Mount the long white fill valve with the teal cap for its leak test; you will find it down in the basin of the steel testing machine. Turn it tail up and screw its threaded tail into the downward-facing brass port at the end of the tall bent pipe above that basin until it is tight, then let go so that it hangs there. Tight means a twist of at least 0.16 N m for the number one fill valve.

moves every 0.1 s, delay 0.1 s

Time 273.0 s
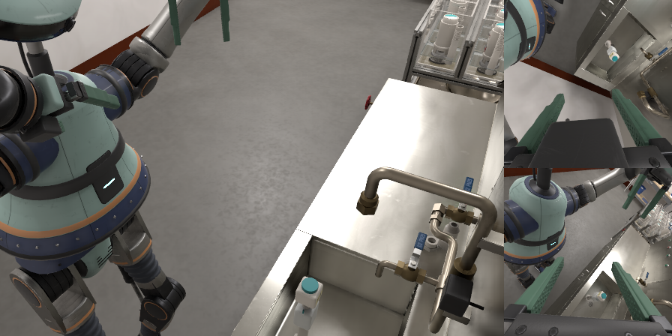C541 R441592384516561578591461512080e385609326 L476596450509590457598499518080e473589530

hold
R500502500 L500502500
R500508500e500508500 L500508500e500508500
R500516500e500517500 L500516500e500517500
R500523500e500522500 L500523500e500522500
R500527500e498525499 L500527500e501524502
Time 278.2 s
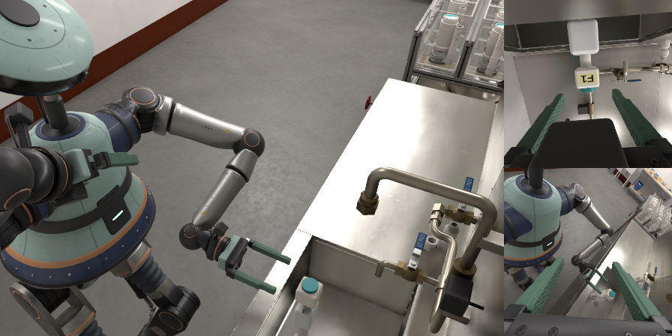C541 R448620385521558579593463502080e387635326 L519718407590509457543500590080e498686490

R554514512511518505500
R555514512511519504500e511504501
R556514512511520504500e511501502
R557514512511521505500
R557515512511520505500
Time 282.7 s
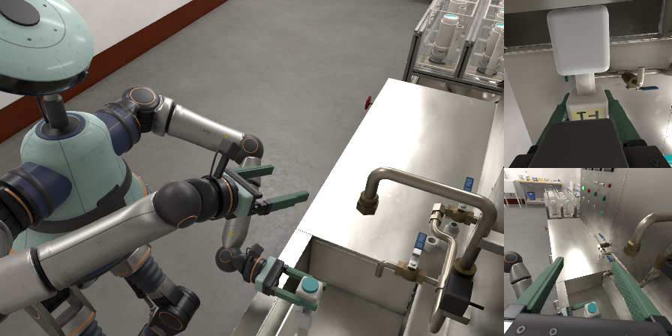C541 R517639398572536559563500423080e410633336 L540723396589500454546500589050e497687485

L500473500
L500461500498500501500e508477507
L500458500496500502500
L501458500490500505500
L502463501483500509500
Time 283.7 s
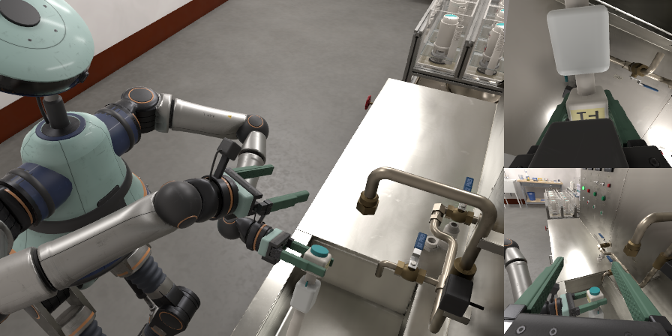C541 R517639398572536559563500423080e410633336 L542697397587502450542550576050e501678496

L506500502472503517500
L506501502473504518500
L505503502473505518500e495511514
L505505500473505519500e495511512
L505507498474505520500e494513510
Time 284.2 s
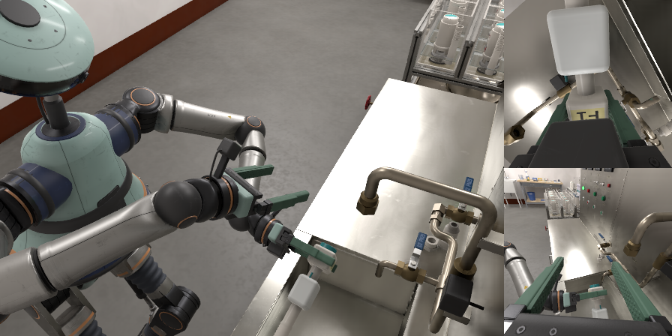C541 R517638398572536559563500423080e410633336 L545697398581503442519593531050e498686504

L505509497476506520500e494514509
L505512496476507520500e493515509
L504515494476509521500e492516507
L504518491477510522500
L503521489479512523500
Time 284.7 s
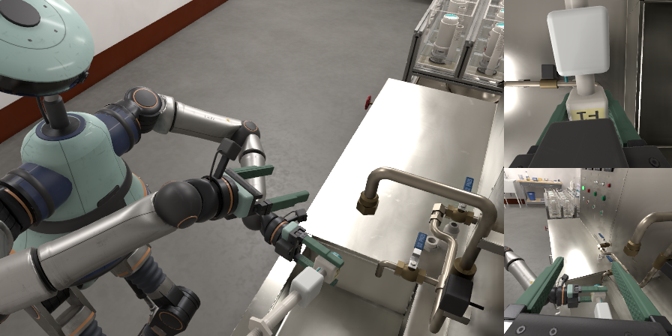C541 R517639398572536559563500423080e410633336 L547704395571504429482597487050e494695508

L502523488480513523500
L502522488482513524500
L503520489483513525500
L503515491485513526500
L503514492486514528500
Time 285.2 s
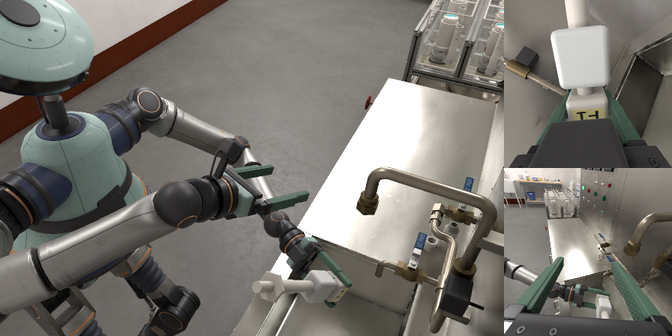C541 R517639398572536559563500423080e410633336 L549715389550504413437570467050e487707504

L504508493487514528500
L504506493489513528500
L504504494490513528500
L503504495490513527500
L503502497492511522500
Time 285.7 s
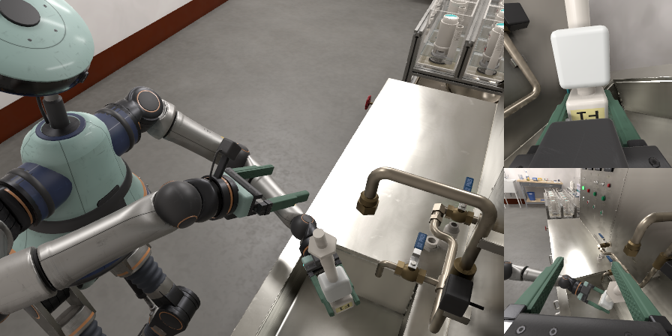C541 R517639398572536559563500423080e410633336 L552719386524503403405521477050e490704495

L502501498495508516500
L501500499498504508500
hold
L500500500500500500500
hold
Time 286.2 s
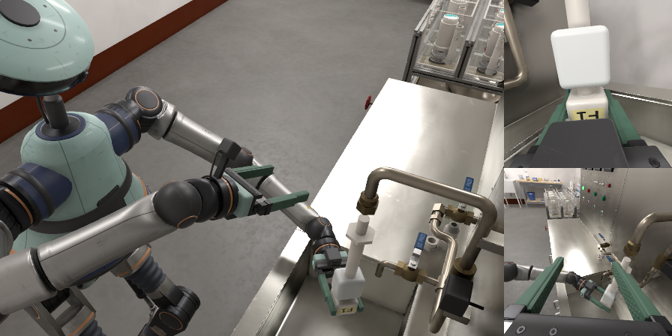C541 R517639398572536559563500423080e410633336 L553720385514500401401500486050e491701490

L500499500
L501494500
L503488500499500499500
L503487500
L502490501
L501495501
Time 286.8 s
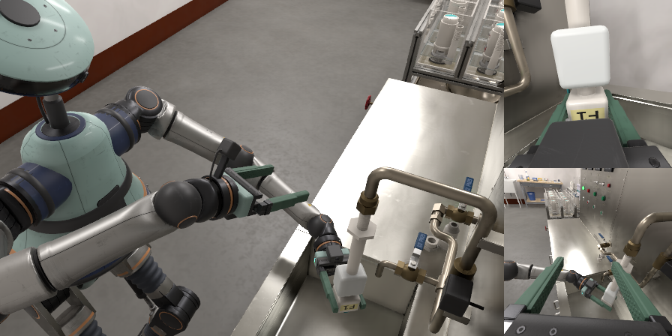C541 R517639398572536559563500423080e410633336 L553715385514499401401501486050e492700491

hold
hold
hold
L499499499
L499498498
L499499499
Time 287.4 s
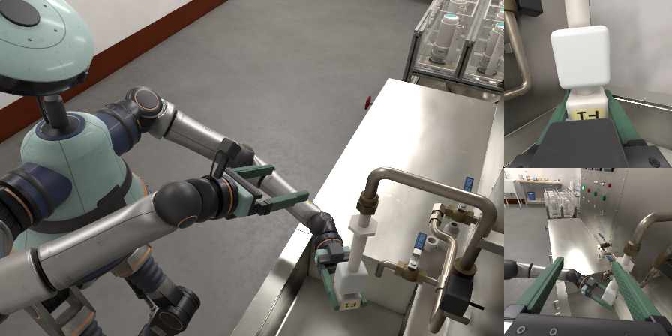C541 R517639398572536559563500423080e410633336 L553714385514499401401501486050e492700491

hold
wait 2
L500499500
L500498500
L500497500
L500496500
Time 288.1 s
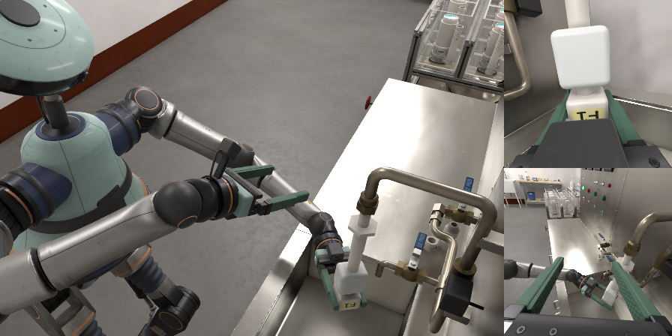C541 R517639398572536559563500423080e410633336 L553714385514499401401501486050e492700491

L500495500
L500496500
hold
L501498500
hold
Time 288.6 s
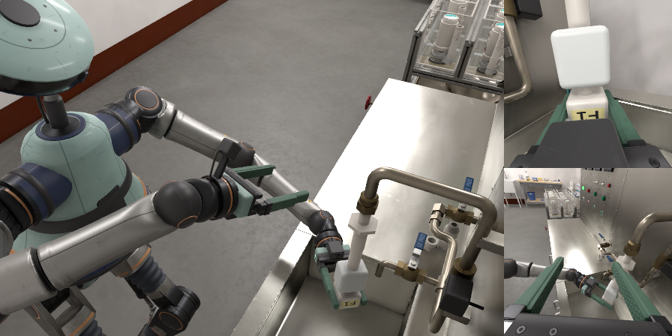C541 R517639398572536559563500423080e410633336 L553713385514499401401501486050e493699492

hold
L503498500500491500500
L506498501501482501500
L507498501500475500500
L508498502500470500500
L507498503500469500500
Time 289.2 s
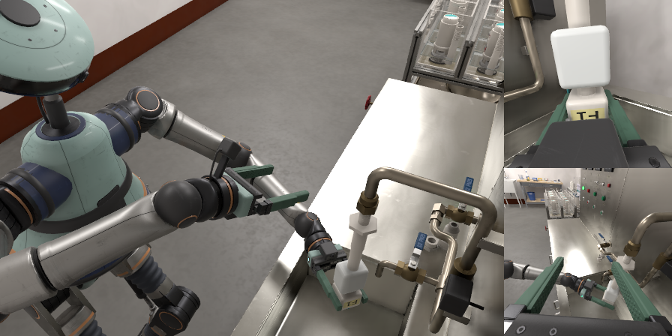C541 R517639398572536559563500423080e410633336 L555713385542500409409500458050e487708498

L506498504500470500500e468535476
L505498505500472500500e468529468
L504498504500478500500e474519469
L502498503500487500500e484510480
hold
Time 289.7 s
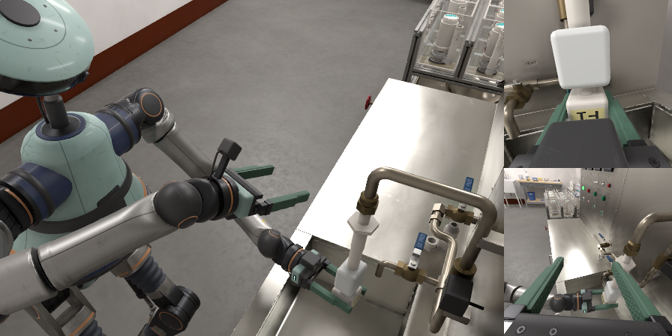C541 R517639398572536559564500423080e410633336 L558713388579500439439500421050e472721485

hold
hold
Le509494505
Le516489510
Le519486511
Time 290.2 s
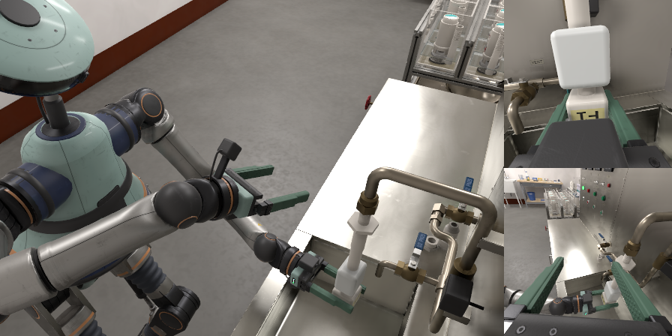C541 R517639398572536559563500423080e410633336 L558713388580500440440500420050e475719486

Le519485510
Le519483510
L500497500e519482508
L500497500500500500500e518481507
L501498501500495500500e511487498
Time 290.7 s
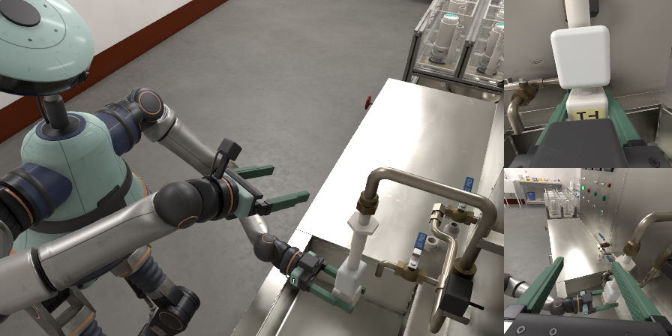C541 R518639398572536559563500423080e410633336 L558713388580500440440500420050e484711491

L502498503500486500500e500497484
L503498505500478500500
L504498507500472500500
L503499508500469500500
L502499508500468500500
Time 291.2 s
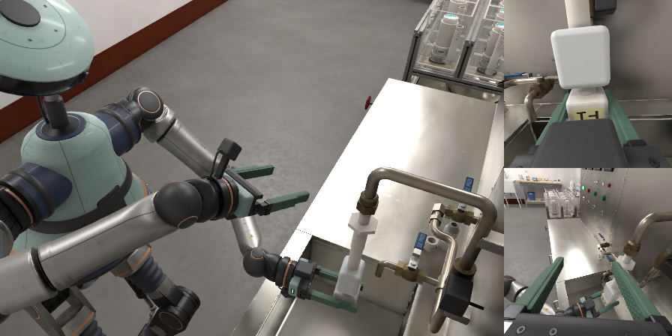C541 R517639398572536559563500423080e410633336 L559713390594500466466500406050e481711479

L501500507500471500500
L500500505500476500500e486470446
L499500504500484500500
hold
hold
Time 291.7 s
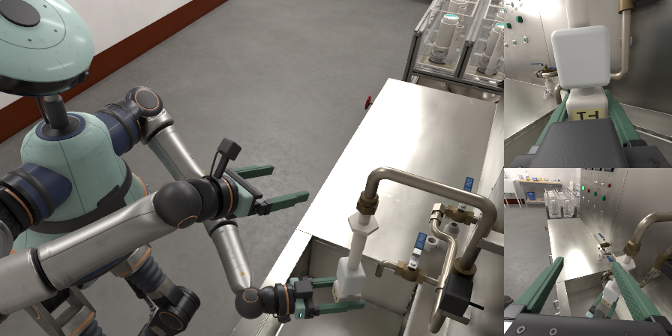C541 R517639398572536559563500423080e410633336 L559713393599500514514500401050e472700450

L500500500500500500500
hold
hold
L500500499
hold
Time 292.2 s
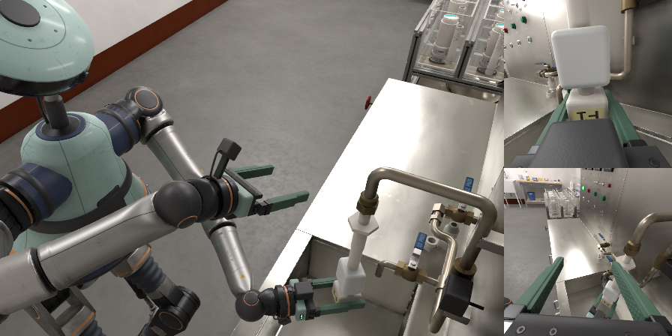C541 R517639398572536559563500423080e410633336 L559713393599500514514500401050e472700449

hold
L500502500
L500503500
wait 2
L500502500500500500530
L500501500500501500500
L501501498500508500500
L501500496500517500500
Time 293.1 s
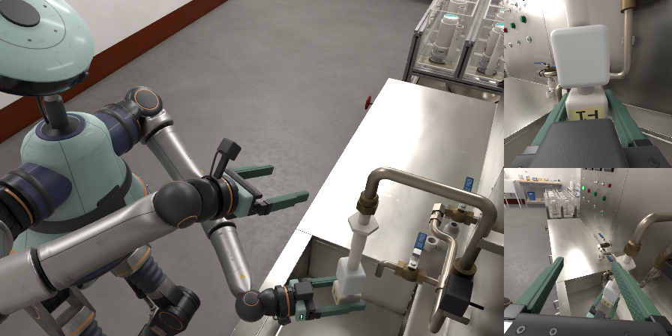C541 R517639398572536559563500423080e410633336 L559713393599500514514500401061e472701450

L501500495500525500500
L500500493500531500500
L498499492500533499500
L496499491500534499500e520498558
L495499491500533500500
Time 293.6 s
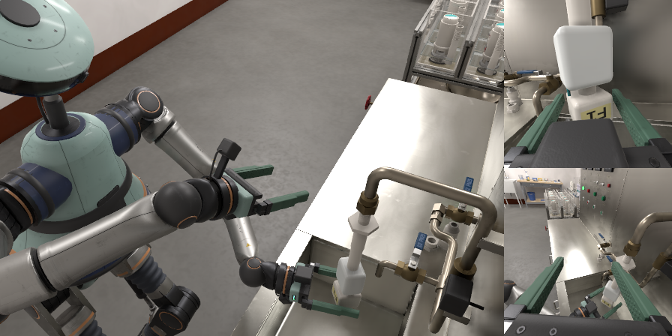C541 R517639398572536559563500423080e410633336 L559713390595500468468500405080e481711478

L496499492500533500500
L495499493500532500500
L495499495500530500500
L494500495500528501500
L494504496501527501500e489514490
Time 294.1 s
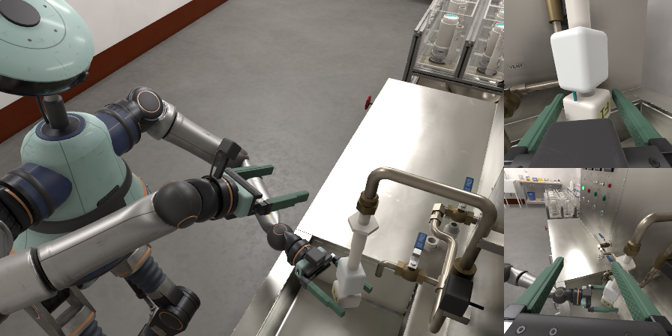C541 R517639398572536559563500423080e410633336 L556712386557499417417500443080e486709497

L493504497501527500500
L492500498500526500500
L493496498500522500500
L495484499499513500500
L497470499
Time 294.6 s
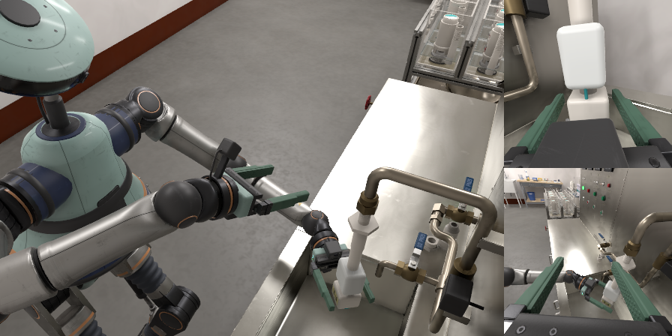C541 R517639398572536559563500423080e410633336 L554712385517500401401500483080e488705489

L499458499
L500451500
L500450500500502500500
L499452500500505500500
L497463499500510500500
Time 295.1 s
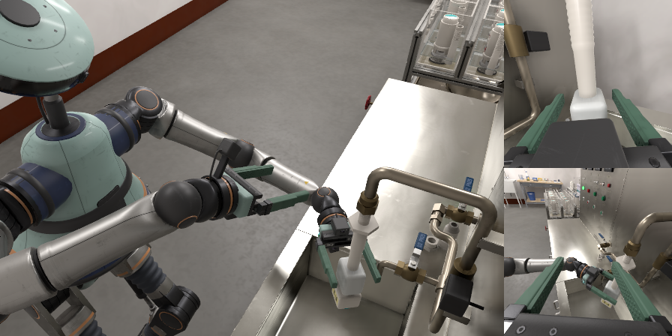C541 R517639398572536559563500423080e410633336 L553688385513500401401500487080e495694494

L497474499500513500500
L497485499500509500500
L499495500500504500500
hold
L500500500
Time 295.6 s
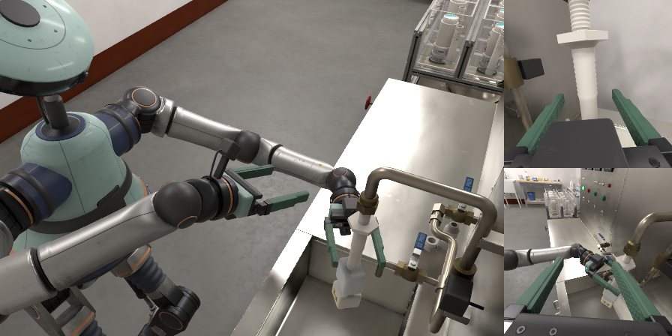C541 R517639398572536559563500423080e410633336 L552678385498500400400500502080e498688489

hold
hold
hold
Le501496503
Le503491506
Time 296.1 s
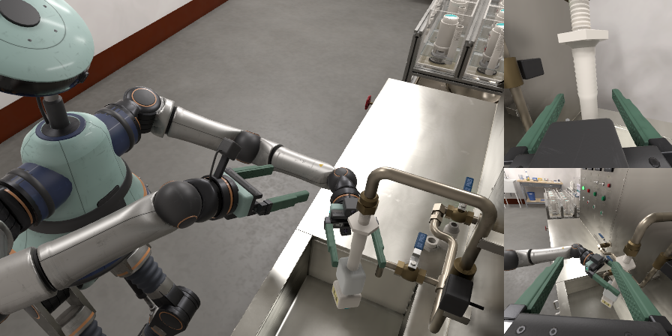C541 R517639398572536559563500423080e410633336 L552678385498500400400500502080e498687490

Le504488508
L500500500e505487507
Le504487506
Le503487505
Le503487504
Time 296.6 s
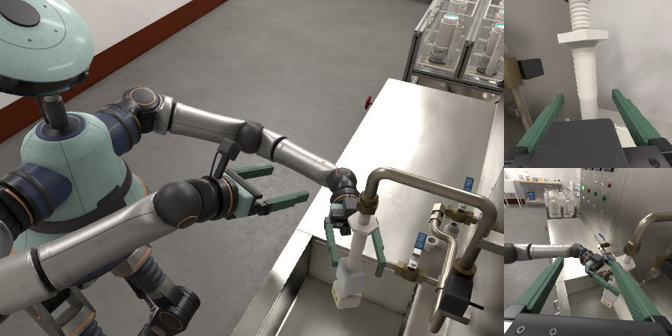C541 R517639398572536559563500423080e410633336 L552678385498500400400500502080e500682493

Le503486504
Le503487502
hold
hold
hold
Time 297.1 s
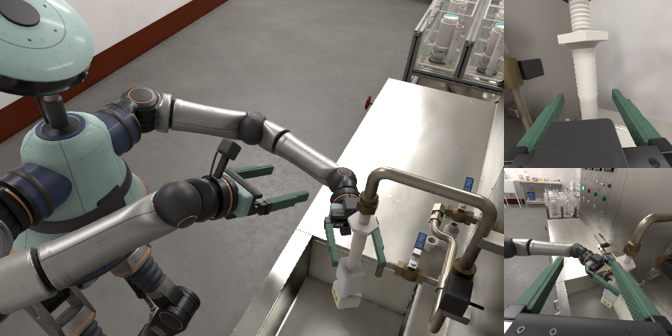C541 R517639398572536559563500423080e410633336 L552678385498500400400500502080e501676494

hold
L500500500500500500460
L500500500500500500460
L500500500500500500460
L500500500500500500460
L500500500500500500460
L500500500500500500466
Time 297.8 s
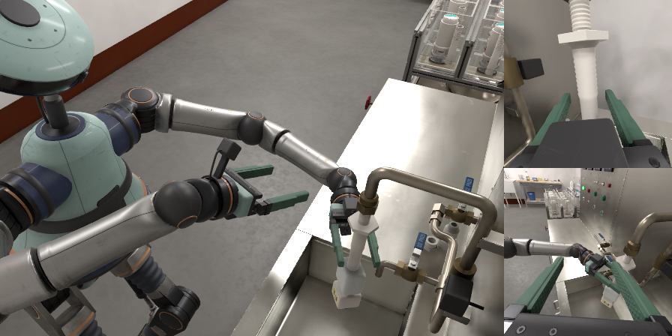C541 R517639398572536559563500423080e410633336 L552678385498500400400500502049e501676494

hold
hold
hold
hold
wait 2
L505500500500488500490
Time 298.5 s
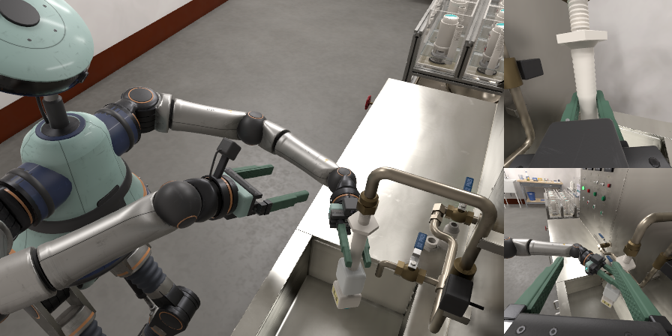C541 R517639398572536559563500423080e410633336 L552678385498500400400500502025e501676494

L508500500500477500500
R501500500 L509500501500470500500
L509500501500468500500
L509499502499467499500
L509499503499466499500
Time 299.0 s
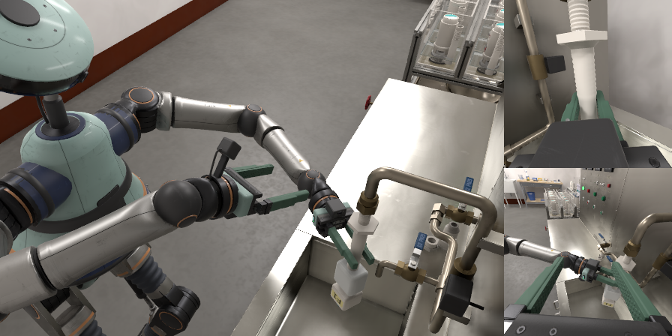C541 R517638398572536559563500423080e410633336 L555678386544501410410500456025e500677505

L508499505500466499500
L508499506500464499500e497518460
L508499508500460500500
L507500509501458500500
L505500510501459500500
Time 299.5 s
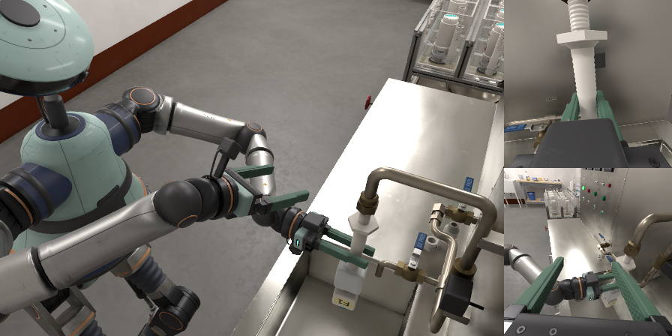C541 R517638398572536559563500423080e410633336 L558678389588500452452500412025e499684489

L503500509500461500500
L502500508500466500500
L501500506500474500500
L500500504500481500500
L500500502500489500500
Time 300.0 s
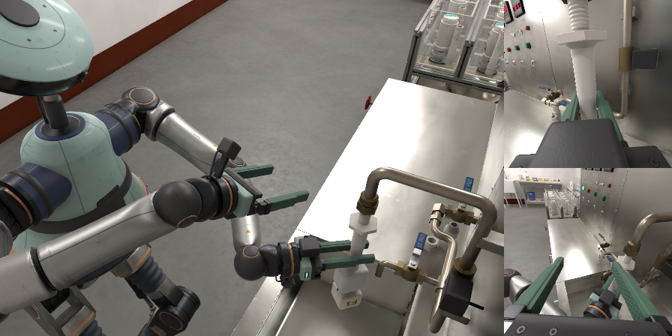C541 R517638398572536559563500423080e410633336 L559678394598500520520499402025e483681450

hold
hold
hold
L500500499500501500513
L501500499500503500500
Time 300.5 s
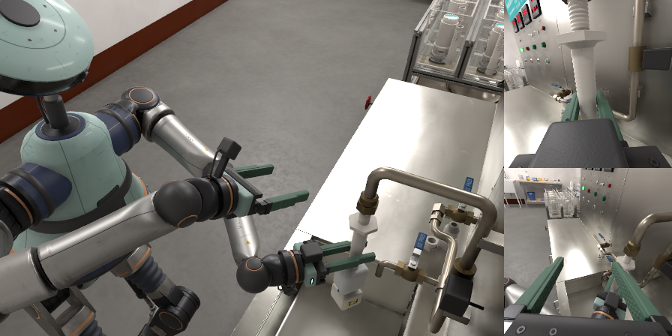C541 R517638398572536559563500423080e410633336 L559678394597500526526499403025e482680448

L502500497500511500500e518505524
L502500495500519500500
L501501494500527501500
L500501491500533500500
L499499490500538500500e523505568
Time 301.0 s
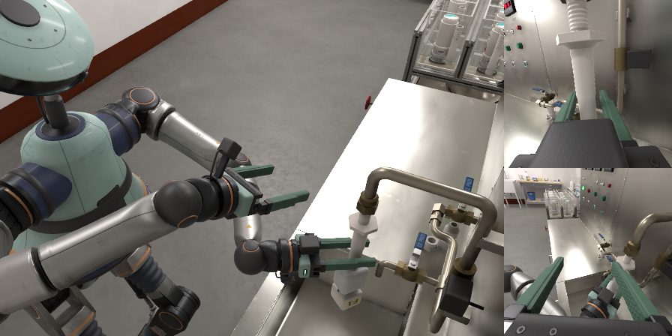C541 R517639398572536559563500423080e410633336 L560678392600500493493500400038e494685470

L497499489500541500500e518497570
L494499490500542500500e512491566
L493500491500541500500e506489556
L492500492500539500500e502488542
L492500493500537500500e501486528
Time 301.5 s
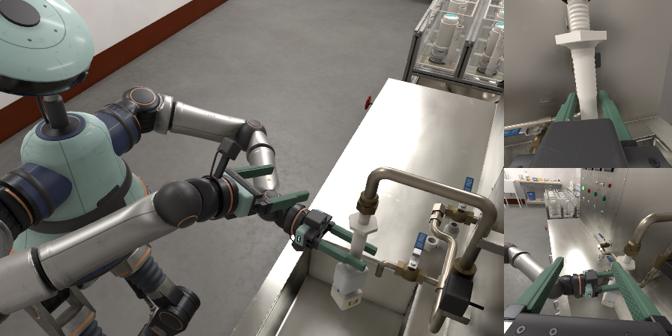C541 R517639398572536559563500423080e410633336 L557678387570500428428500430038e500681502

L492500494500536500500
L493500496500534500500
L492500498500532500500
L491499498500530500500
L492499499500525500500
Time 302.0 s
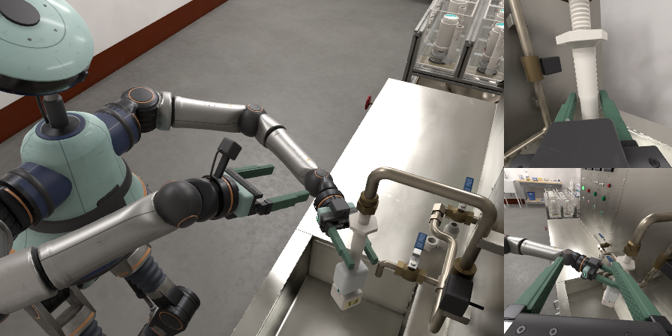C541 R517639398572536559563500423080e410633336 L553678385514500401401500486038e501675499

L494500500500514500500
hold
hold
hold
L501501500500500500481
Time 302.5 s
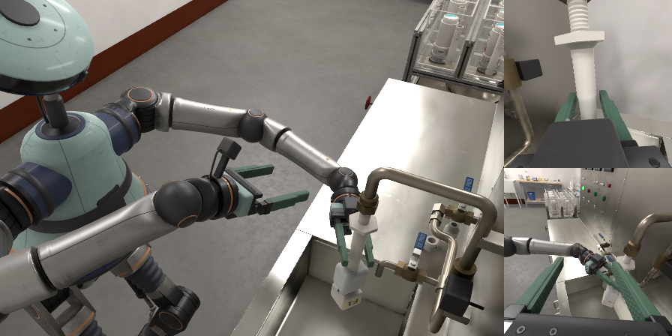C541 R517638398572536559563500423080e410633336 L551678385497500400400500503038e501674494

L501500500500497500500
L503500499500488500500
L507499500500478500500
L508499500500472500500
L509499501500468500500
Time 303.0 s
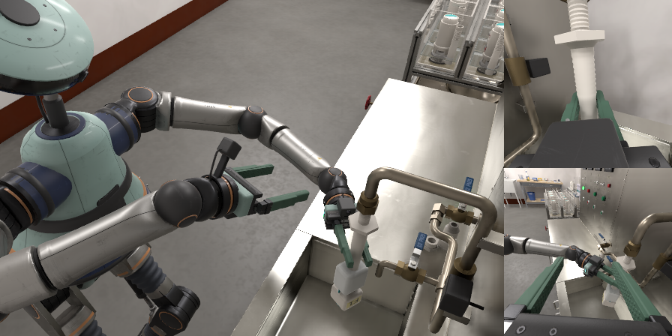C541 R517638399572536559563500423080e410633336 L553678385519500402402500481025e500676504

L508499502500467500490
L508499504500465500500
L508499505500464499500
L508499506500462499500
L508499509500458500500
